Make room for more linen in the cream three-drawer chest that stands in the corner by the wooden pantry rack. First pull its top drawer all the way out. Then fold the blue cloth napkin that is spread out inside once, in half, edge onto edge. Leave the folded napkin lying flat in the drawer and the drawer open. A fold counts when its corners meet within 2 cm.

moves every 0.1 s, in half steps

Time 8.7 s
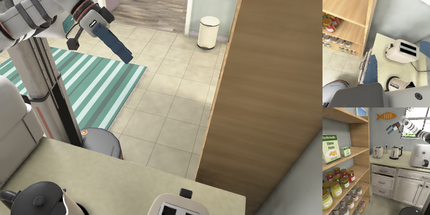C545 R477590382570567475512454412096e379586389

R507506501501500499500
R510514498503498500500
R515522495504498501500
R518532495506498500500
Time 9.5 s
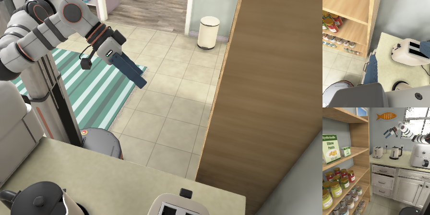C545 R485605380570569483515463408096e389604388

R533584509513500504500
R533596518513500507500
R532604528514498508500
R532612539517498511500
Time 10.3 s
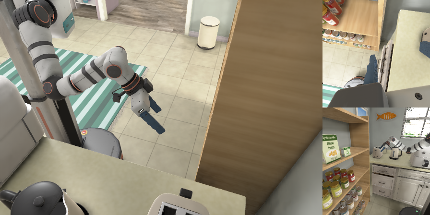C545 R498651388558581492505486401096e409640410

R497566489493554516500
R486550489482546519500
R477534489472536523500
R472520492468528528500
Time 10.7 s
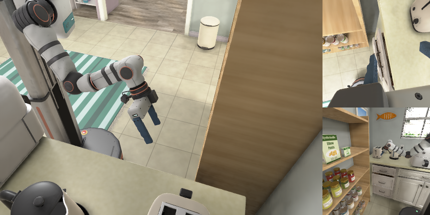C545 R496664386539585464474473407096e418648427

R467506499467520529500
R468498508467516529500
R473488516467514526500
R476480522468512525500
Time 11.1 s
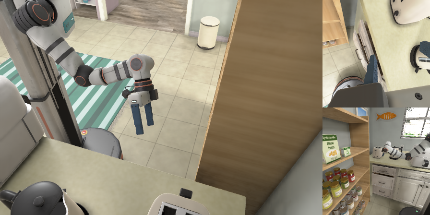C545 R489664388515579440472445421096e424649440

R479474527471510525500
R484470529474508522500
R488470527478506517500
R491472527480504515500
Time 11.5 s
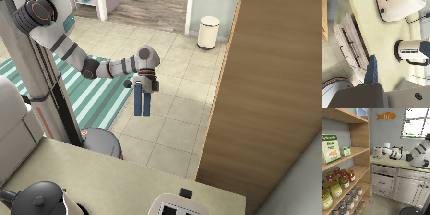C545 R486658394499566425478426436096e427648450

R492474523483502512500
R493480519486502509500
R496486516492502506500
R497492509
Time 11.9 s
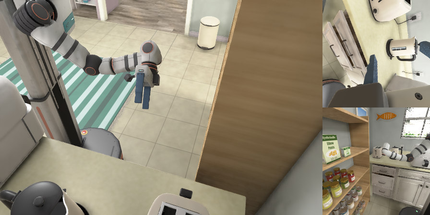C545 R485654398493557418483418445096e428647455

R497496503499500501500
hold
hold
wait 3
R497498503
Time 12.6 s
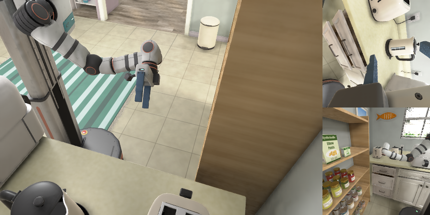C545 R485654398492556418483418445096e429647455

R496498502
hold
hold
hold
R497502503
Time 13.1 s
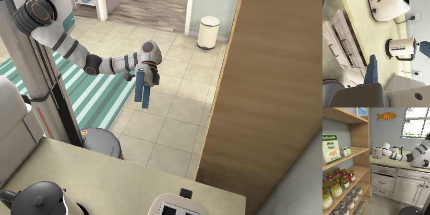C545 R485654398492556418483418445096e428647455

R497510503e500510500
R499520504e500522500
R500530503e501532499
R499536501e501538499
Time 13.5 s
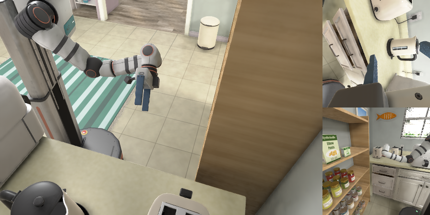C545 R485658399492556418483418445096e428651455

R499544501e499542499
R497548503e497544500
R497546503e497544500
R499540501e500542500
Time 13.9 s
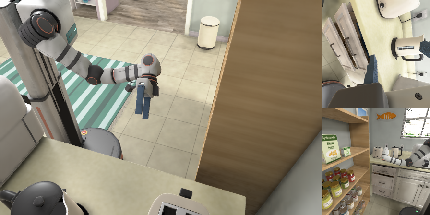C545 R485669398492556418483418445096e428661455

R499538501e501540499
R497538503e500540500
R497536503e500540500
R499538501e500540500
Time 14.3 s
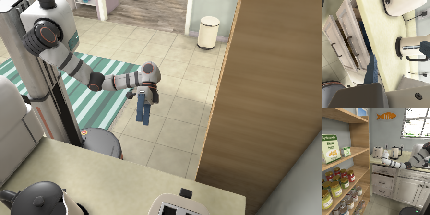C545 R485678398492556418483418445096e428670455

R499540501e500540500
R499536501e500540500
R497536503e500540500
R497538503e500540500
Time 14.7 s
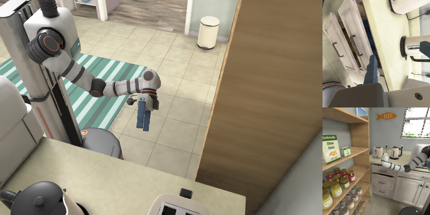C545 R485687398492556418483418445096e428679455

R500538503e500540500
R500538503e500540500
R499538501e500540500
R497538503e500540500
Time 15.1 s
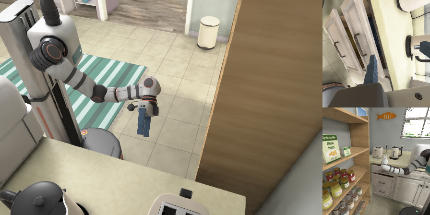C545 R485696398492556418483418445096e428688455

R497538503e500540500
R499536501e500540500
R499530501e501538499
R499522501e504532498
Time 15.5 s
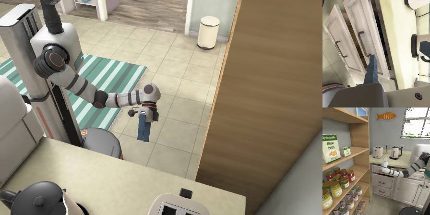C545 R485704399492556418483418445096e428697455

R499512501e501518499
hold
hold
hold
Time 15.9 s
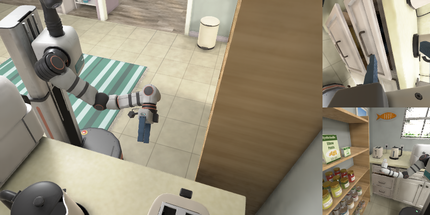C545 R485706398492556418483418445096e428699455

hold
R500514497501502501489
R501532493500506503464
R503552486502510504500
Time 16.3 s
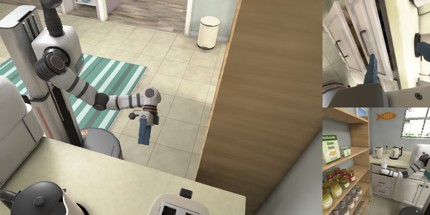C545 R485710397490557418483418445081e429699454

R504568482503512506460
R505572480503512508477
R504570482503510508482
R501552487503508506500
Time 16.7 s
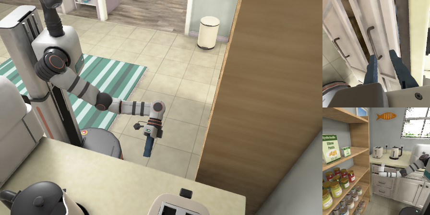C545 R486725393479557421483418445026e433694450

R501534493503506503500
R500518497
hold
hold
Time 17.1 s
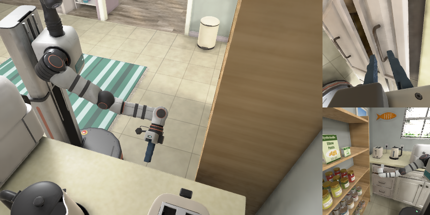C545 R487730391476558422483418445026e435691449

hold
R494508489
R491518475
R488524463
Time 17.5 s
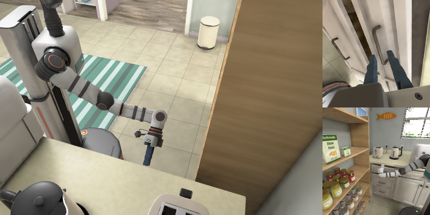C545 R485733387476558422483418445026e435691447

R488526461
R489520465
R491510475
R494504486
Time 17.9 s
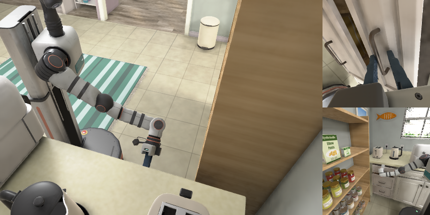C545 R484737380476558422483418445026e435690443

hold
hold
R499498501499500499474
hold
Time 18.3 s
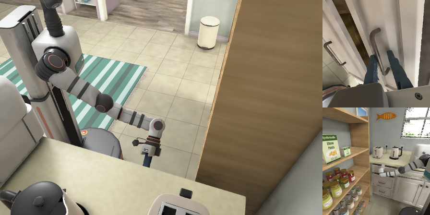C545 R483737380476558422482418445026e435690443

hold
hold
hold
hold
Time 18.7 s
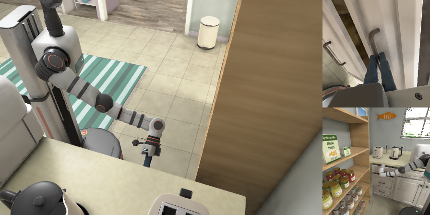C545 R483737380476557422483418445009e435690443

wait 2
R500500511
R505500524
R511500541504500498500
R515500559507500498500
